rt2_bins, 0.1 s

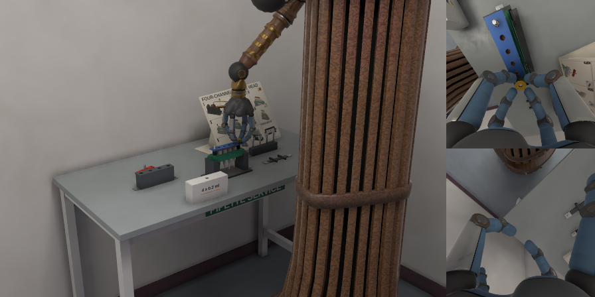R 471 -206 169, 0 -1 -100, 91 42 0, 32, tips 0 -25 163, 146 0 157, 0 26 163, -146 0 157. L 448 246 149, -1 0 -100, 65 76 0, 30, tips 0 25 179, 25 0 179, 0 -25 179, -25 0 179. Base. Camera -1631 800 909, 91 -21 -35, -23 -97 -1

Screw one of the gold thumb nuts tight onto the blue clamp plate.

0 128 128 128 128 128 128 213 128 128 128 128 128 128 128 128 128 128 128 128 128 128 128 128 128 125 228 128 127 128 126 128 128 128 130 128 130 128 128 128 128 128
